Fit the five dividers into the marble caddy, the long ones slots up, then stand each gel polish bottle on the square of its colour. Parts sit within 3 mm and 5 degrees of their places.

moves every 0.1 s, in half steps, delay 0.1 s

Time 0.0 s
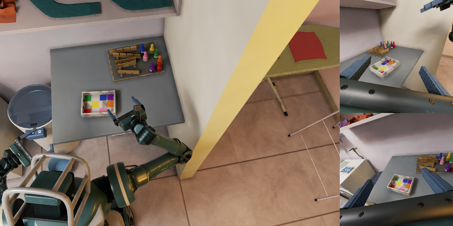C564 R461759383444534575581505558110e533803343 L378789351570512571566528430110e324844272

hold
R500496500 L500496500
R500482500e500482500 L500482500e500482500
R500466500e500466500 L500466500e501464498
R500452500e500452500 L500452500e499452502
R500446500e506442500 L500446500e494450510
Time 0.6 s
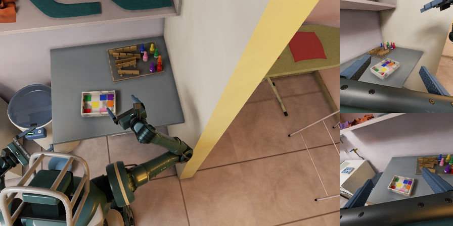C564 R461754383444534575581505558110e534799342 L378784351570512571566529430110e324840273

R500448500e506446500 L500448500e495452509
R500454500e501454498 L500454500e500456503
R500458500e499458502 L500458500e501458498
R500458500e499460502 L500460500e501458498
R500462500e497464500 L500462500e501460496
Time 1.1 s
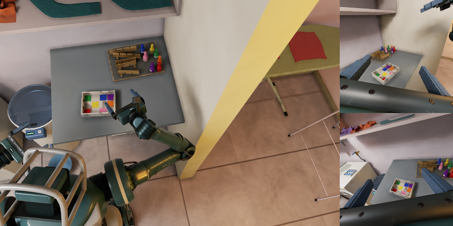C564 R461741383444534575581505558110e534786342 L378771351570512571566528430110e323828274

R500472500e492478501 L500472500e508466485
L500486500
L500498500
hold
R500498500
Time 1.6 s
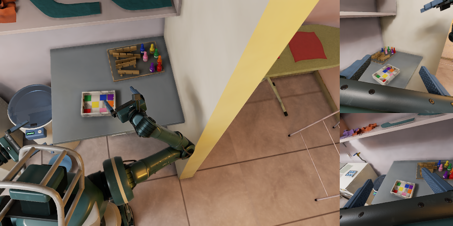C564 R461737383444534575581505558110e533781343 L378767351570512571566528430110e324822272

hold
hold
B501500496
B503501489
B506502480
B508502472
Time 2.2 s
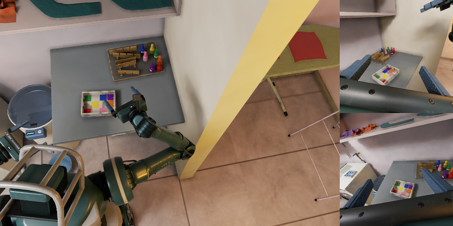C564 R462737383445534576582505557110e534781342 L378767351570512570565529430110e324822274

B511503464
B513503458
B515504451
B516504445
B518505438
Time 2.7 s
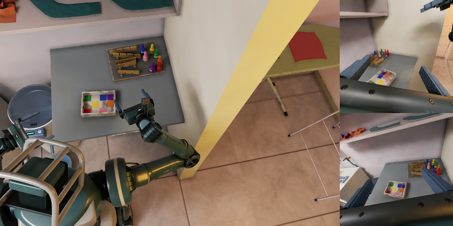C564 R474737381455534583589505546110e539781331 L386767362579512560555528421110e322822292

B520505433
B521505428
B522505424
B524505420
B525505418
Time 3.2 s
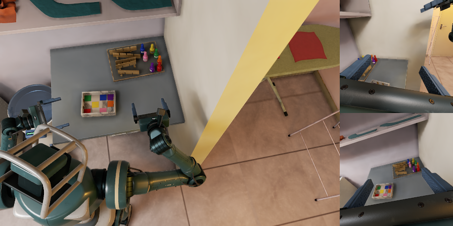C564 R494737375477534591597505523110e545781310 L404767377591512539534528410110e325822325

B526505415
B525506413
B526506412
B526506412
B526505414
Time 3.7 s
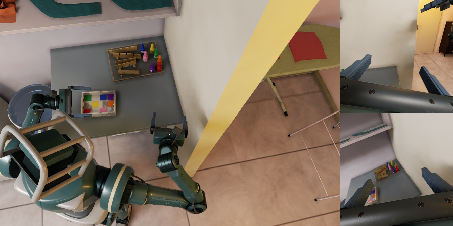C564 R516737359506534594600505492110e545781282 L431767389599512509505528404110e340822364

B525505415
B524505417
B524506419
B523506423
B521505428
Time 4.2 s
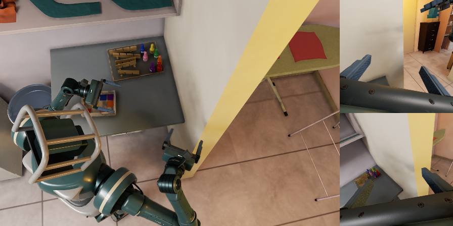C564 R531737341531534589594505465110e536781256 L458767393597512481479528407110e366822396

B520504433
B518504438
B517504444
B514504451
B513504457
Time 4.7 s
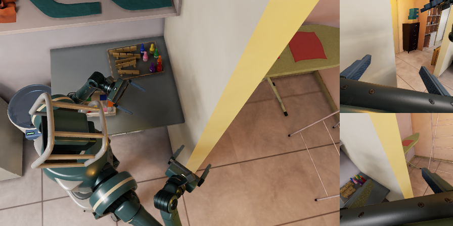C564 R540737320554534577581505441110e524781239 L483767389589512456455528416110e392822415

B510503464
B508502471
B506501479
B504501488
hold
